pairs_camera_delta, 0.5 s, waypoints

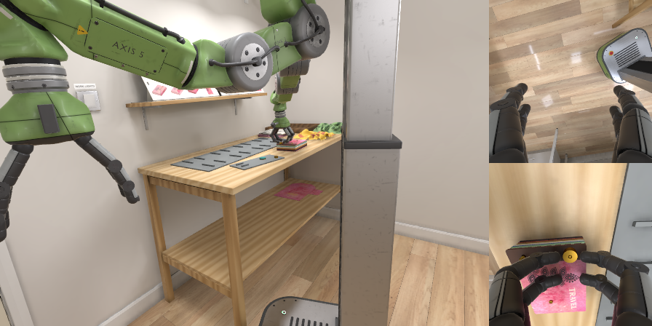R 218 -114 1495, 14 93 33, -78 -10 61, 25, tips 18 -20 130, 18 21 130, -18 21 131, -18 -20 131. L -233 59 354, 7 96 25, 79 -21 57, 126, tips 18 74 147, 18 -74 147, -18 -74 147, -18 74 147. Base. Camera 324, -7 -96 -25

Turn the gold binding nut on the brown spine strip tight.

R: position x=+1 y=+1 z=+2 grip=+1 index index_x=+0 index_y=+0 index_z=+0 middle middle_x=+0 middle_y=+0 middle_z=+0 ring ring_x=+0 ring_y=+0 ring_z=+0 | L: position x=+0 y=+0 z=+0 | base forward=+0 left=+0 turn_left=+0.0
